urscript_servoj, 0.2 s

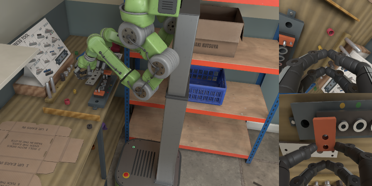R joints -9 -46 54 103 38 -120 -40, 372 -159 107, 24 0 -97, 0 100 0, 26, tips 18 -21 146, 18 22 146, -18 5 144, -18 -5 145. L joints -20 -52 67 110 140 117 5, 398 81 220, 45 -16 -88, 83 44 34, 0, tips 18 10 146, 18 -3 146, -18 -6 146, -18 7 146. Torso joints 771. Base. Camera -97 1131 985, 13 -78 -62, -98 -19 3
servoj([-0.1654, -0.8051, 0.9364, 1.7974, 0.6704, -2.0870, -0.7031]) # right
rq_move(202) # right
set_thumb([0.018, -0.021, 0.146]) # right
set_index([0.018, 0.022, 0.146]) # right
set_middle([-0.018, 0.005, 0.144]) # right
set_ring([-0.018, -0.005, 0.145]) # right
servoj([-0.3523, -0.9100, 1.1636, 1.9117, 2.4520, 2.0488, 0.0850]) # left
rq_move(255) # left
set_thumb([0.018, 0.010, 0.146]) # left
set_index([0.018, -0.003, 0.146]) # left
set_middle([-0.018, -0.006, 0.146]) # left
set_ring([-0.018, 0.007, 0.146]) # left
set_torso([0.771])
set_base([0.000, 0.000, 0.0000])

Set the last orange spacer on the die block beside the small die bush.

servoj([-0.1672, -0.7933, 0.9322, 1.7801, 0.6670, -2.0869, -0.7025]) # right
rq_move(232) # right
set_thumb([0.018, 0.007, 0.132]) # right
set_index([0.019, -0.019, 0.123]) # right
set_middle([-0.018, -0.030, 0.120]) # right
set_ring([-0.018, 0.030, 0.120]) # right
set_thumb([0.018, 0.008, 0.146]) # left
set_index([0.018, 0.001, 0.145]) # left
set_middle([-0.018, -0.003, 0.145]) # left
set_ring([-0.018, 0.004, 0.145]) # left
set_base([0.000, 0.000, 0.0001])
